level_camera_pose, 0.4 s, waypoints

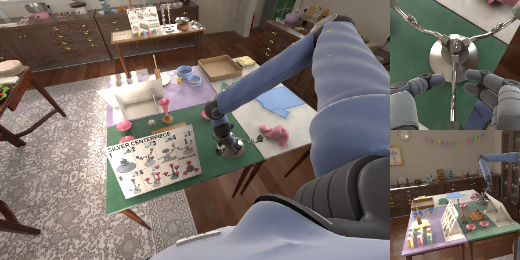R 174 770 531, 25 93 27, 75 -1 -66, 38, tips 0 -32 159, 15 29 160, -15 29 161. Base. Head -24 49. Camera 859, -1 76 65, 100 2 0
R543692383525593527575499434038t500500500i500500500m500500500 B500500500 E500500

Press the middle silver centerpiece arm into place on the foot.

R543688383525593527576499435038t500501499m500500499
